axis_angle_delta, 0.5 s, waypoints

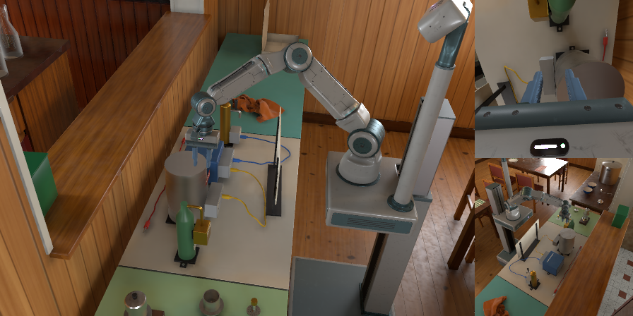R 627 151 1069, 1 15 -99, 100 0 1, 36. Base. Camera 332 1399 2045, 11 -80 -60, -99 -15 3

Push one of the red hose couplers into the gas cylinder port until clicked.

position: 0.0 0.0 0.0; rotation: 0.18 -0.15 -0.97 0.1
base: 8.1 0.0 0.0
